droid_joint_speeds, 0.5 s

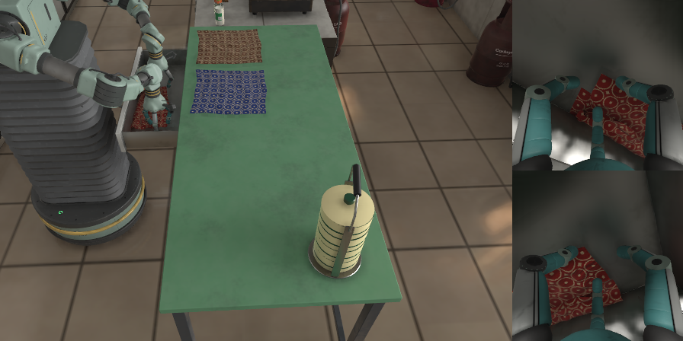R joints 72 22 -107 94 -135 86 23, 451 -98 702, -2 -7 -100, -87 -49 5, 66, tips 0 -41 146, 35 20 147, -35 20 147. L joints 61 37 -90 102 -146 98 16, 435 189 707, -4 5 -100, 93 -37 -5, 61, tips 0 39 146, 33 -19 146, -33 -19 146. Torso joints 343. Base. Camera 767 -1421 1847, 5 67 -74, 100 -7 1

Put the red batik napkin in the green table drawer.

[-0.01, 0.00, 0.00, -0.01, 0.00, -0.01, 0.00, 0.54, 0.000, 0.000, 0.000, 0.000, 0.000, 0.000, 0.000, 0.000, 0.000, -0.02, -0.01, 0.00, -0.02, 0.00, -0.02, 0.00, 0.57, 0.000, 0.000, 0.000, 0.000, 0.000, 0.000, 0.000, 0.000, 0.000, 0.000, 0.000, 0.000, 0.000]
